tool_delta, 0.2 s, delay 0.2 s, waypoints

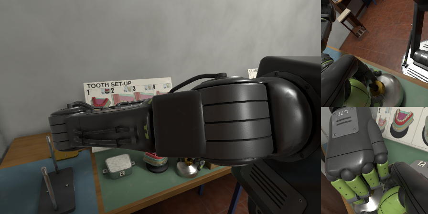R 127 456 505, -38 62 -69, -88 0 48, 45, tips 17 6 125, 17 88 126, 6 44 67, -10 41 59, -21 40 54. L 123 433 495, -1 100 -1, -98 -1 18, 15, tips 14 -25 124, 15 -66 125, 7 -44 67, -10 -40 59, -21 -40 53. Base. Camera 482, 2 41 91, 100 -4 0

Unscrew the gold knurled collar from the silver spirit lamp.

R496499502500499500486t495507500i500492500m500500501r500500500l500500500 L500498500501500412485t502482495i503518494m500500497r499499498l500499498 B500500500
